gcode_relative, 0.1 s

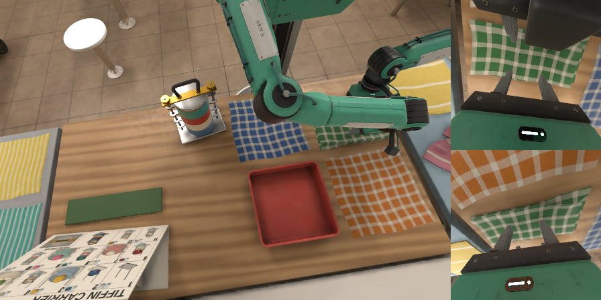R 456 175 51, -24 1 -97, -6 -100 0, 59. L 378 179 53, 24 -2 -97, -5 -100 1, 58. Base. Camera 717 -327 763, -36 -1 -93, 15 99 -6

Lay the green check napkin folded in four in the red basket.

T1 G91 G1 X0.4 Y0.0 Z-5.8
T2 G91 G1 X-0.4 Y-0.4 Z-6.2
